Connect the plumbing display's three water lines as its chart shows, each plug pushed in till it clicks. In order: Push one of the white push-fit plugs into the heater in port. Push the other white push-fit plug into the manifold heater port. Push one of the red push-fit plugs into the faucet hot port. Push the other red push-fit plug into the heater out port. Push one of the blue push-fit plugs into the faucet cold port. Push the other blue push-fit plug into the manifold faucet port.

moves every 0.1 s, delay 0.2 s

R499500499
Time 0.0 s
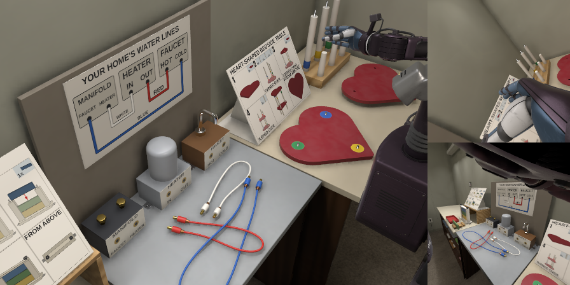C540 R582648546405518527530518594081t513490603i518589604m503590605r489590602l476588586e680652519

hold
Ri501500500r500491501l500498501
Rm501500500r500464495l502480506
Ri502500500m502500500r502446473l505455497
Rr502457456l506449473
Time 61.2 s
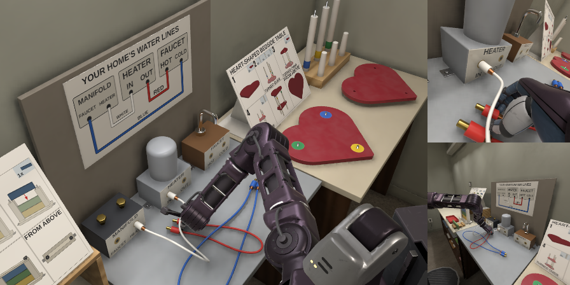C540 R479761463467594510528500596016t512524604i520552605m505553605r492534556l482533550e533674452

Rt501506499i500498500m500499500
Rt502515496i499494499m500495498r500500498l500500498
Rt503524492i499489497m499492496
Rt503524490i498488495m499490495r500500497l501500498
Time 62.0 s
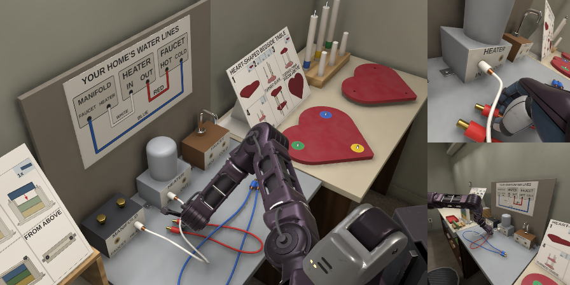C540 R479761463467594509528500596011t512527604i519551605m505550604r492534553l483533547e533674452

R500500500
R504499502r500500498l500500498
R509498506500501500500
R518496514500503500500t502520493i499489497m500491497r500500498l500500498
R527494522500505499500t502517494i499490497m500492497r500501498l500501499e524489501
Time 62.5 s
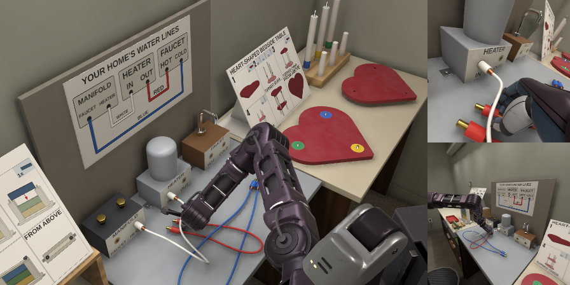C540 R480761464468594509528500596011t512527604i519551605m505550605r492534550l482534545e534673452

R535493529500507499500l500501499e526488499
R539493534500510499500e525486498
R539490538500512499500r499501499l500501499e524485497
R535486540499513499500e523486497
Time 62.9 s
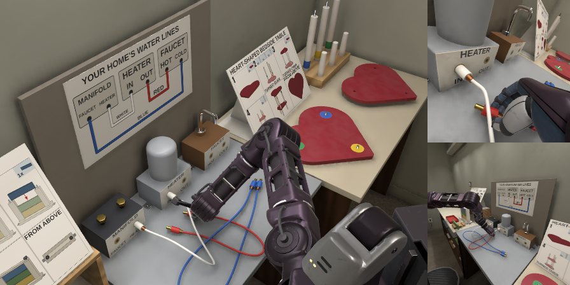C540 R491759473469594511535500594011t513527604i520551606m506550605r492535548l482534543e543668452

R531483541499514499500
R528481543500513499500
R525482544500512499500
R522483546500511499500r500501500
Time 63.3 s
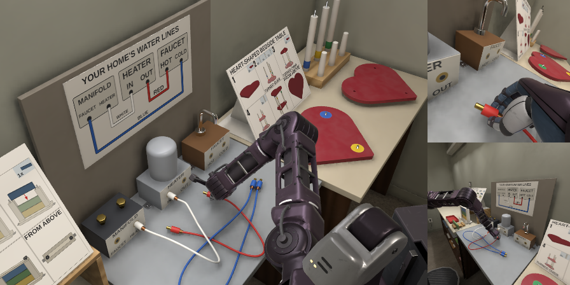C540 R504753490472595515551501586011t513527604i520551606m506550605r491535547l482535542e551663451

R518489545500510499500t502520493i499489496m499491496
R513495543500509499500t502522492i498488496m499490495
R505503535500507499500t502524490i498487495m499489494
R497507526
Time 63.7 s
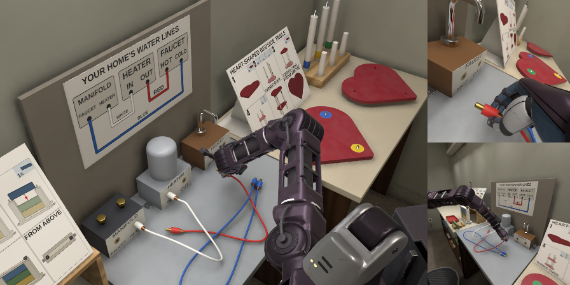C540 R513748508476595519563501578011t513527604i520551606m505550605r491536547l482535542e549663451

R493507515i498486495
R494505508m500490495
R496502503t501520492i498488496m500491496
Rt501517494i498490497m500493497
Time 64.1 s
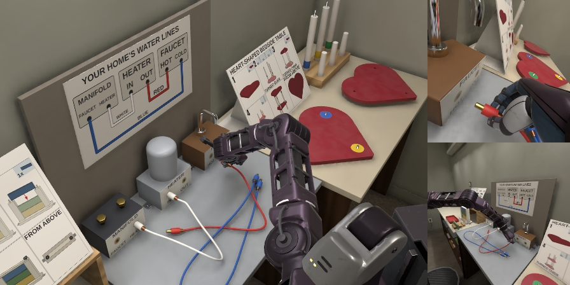C540 R512751518477595519566501575011t513527604i520551606m505550605r491536547l482535542e543668452

hold
hold
hold
hold
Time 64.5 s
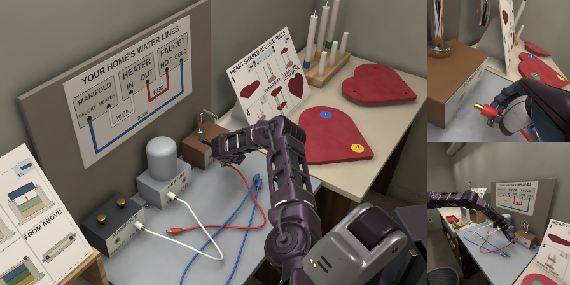C540 R511751519477595520566500575011t513527604i521551606m506550605r491536547l482535542e542668452

R500500498
hold
hold
hold
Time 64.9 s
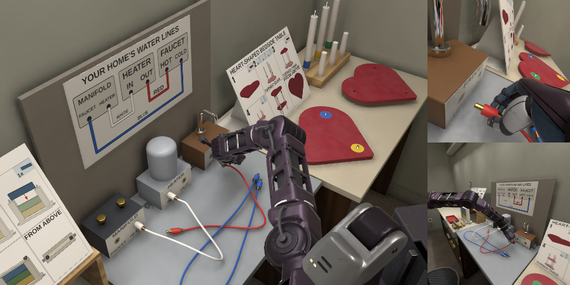C540 R511751519477595520566500575011t513527604i521551606m506550605r491536547l482535542e542668452

R497499501499501499500
R494499504
R491499506499500499500
R491499507499500498500
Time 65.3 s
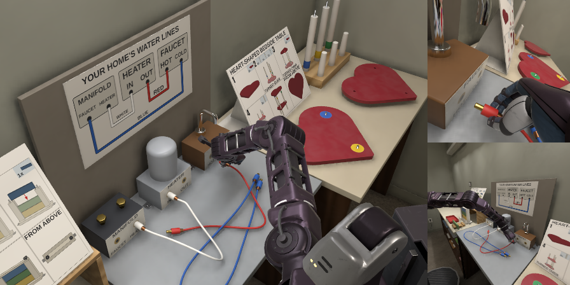C540 R510751519478596519567501574011t513527604i521551606m506550605r491536547l482535542e541669452

R491499506
R492498505
R493498504t502520492i497488495m499492496
R494499503t502518494i498489496m499493497
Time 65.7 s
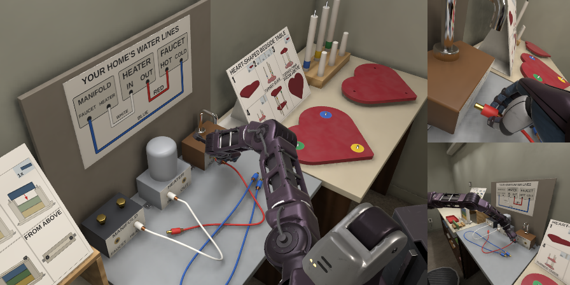C540 R507751522480596518567500574011t513527604i521551606m506550605r491536547l482535542e537672452

R495500502
R497499501
Rt502519493m500492497
R499499499
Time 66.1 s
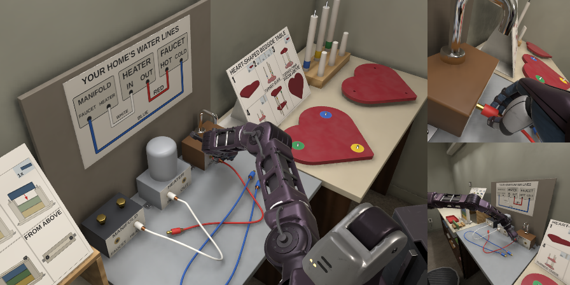C540 R505751524480596518567500574011t513527605i521551606m505550605r491536547l482535542e534673452

Rt502521492i497488496m499491496
Rt503523490i497487495m499490495
Rt503524490i497486495
R499499499t504528487i497484493m499488493
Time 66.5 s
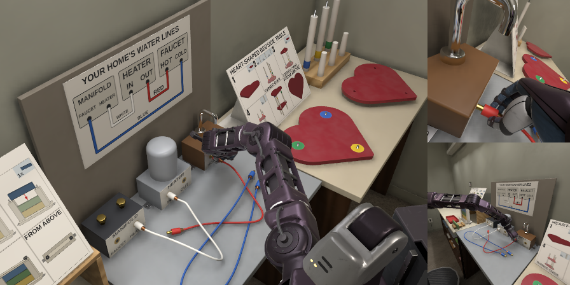C540 R505751524480596518567500574011t513527604i520551606m505550605r491536547l482535542e534673452

R498499500t506540475i496477488m498481488l500500501
R496499500t508545467i496473485m498477485
R494499501t509546467
R491500501
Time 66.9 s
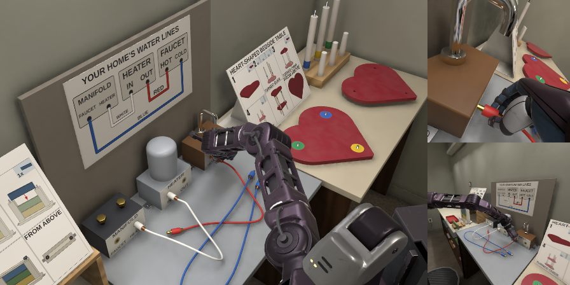C540 R505751524480596518567500574010t512528604i520550605m506550605r491536547l481535543e534674452

R488500501
R488501501
R486501500
R485501500
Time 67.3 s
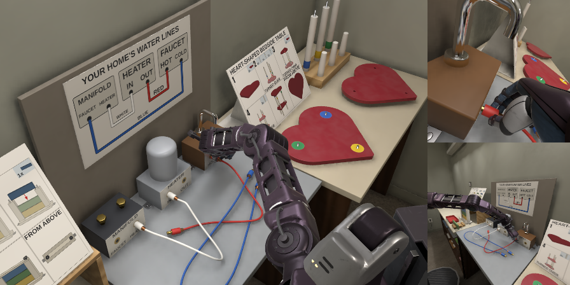C540 R504751525481596518568500574009t512528604i519551605m505550605r491536547l481535543e532675452

R485501500
R487502499
R488501498
R488501498
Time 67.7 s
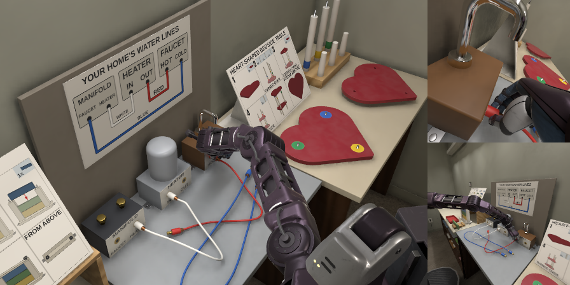C540 R502751525481596518568499573009t512529604i519552606m505551605r491536547l481535543e530676452

hold
hold
R493501497
R498500496500498502500
R501500496
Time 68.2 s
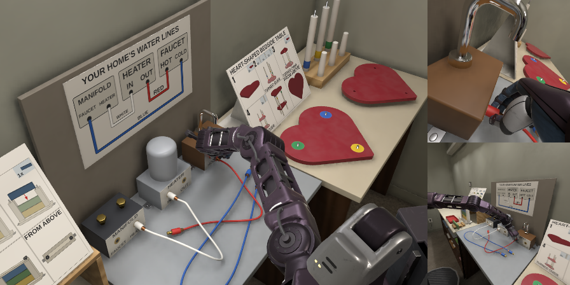C540 R502751525481596519568499573009t512530604i519552606m505551605r491536547l481535543e530676452

R503499496
R502499496
hold
hold
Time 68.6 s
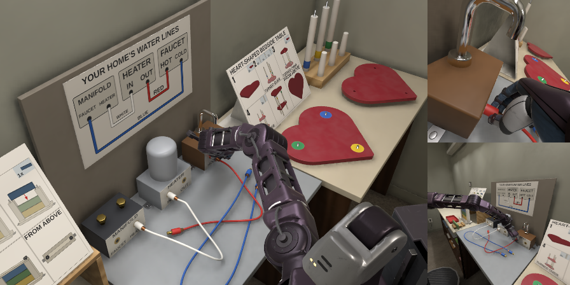C540 R503751525480596518567500574009t514530604i520552606m506551605r491536547l481535543e532674452

Rt502526488i498485495m499487494
R500498497t499500500i499500500m500499500
R500498498t500498500i499502500m500502500
R501497498t499496500i499504500m499504500
